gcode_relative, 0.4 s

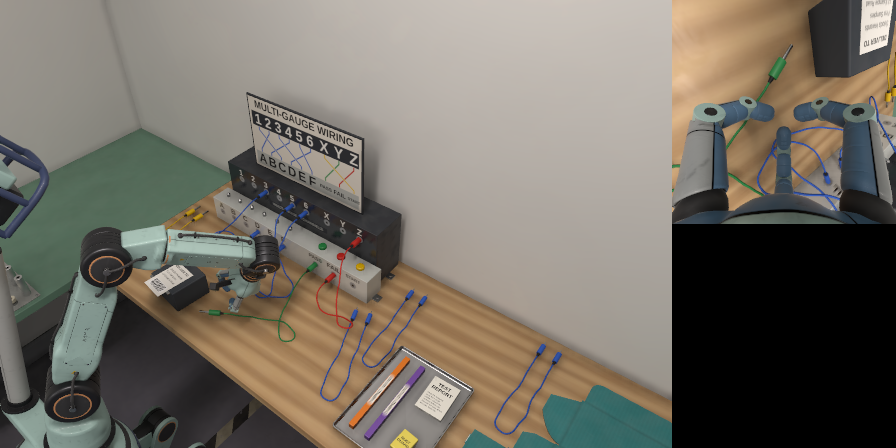R 417 -92 77, -9 53 -84, 76 58 28, 24, tips 0 -20 132, 18 10 133, -17 10 133. Base. Camera -168 -976 1186, 58 50 -65, 64 -77 -3

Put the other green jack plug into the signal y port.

G91 G1 X-21.7 Y12.0 Z-13.5 A-2.3 B-0.7 C13.3 S24.3
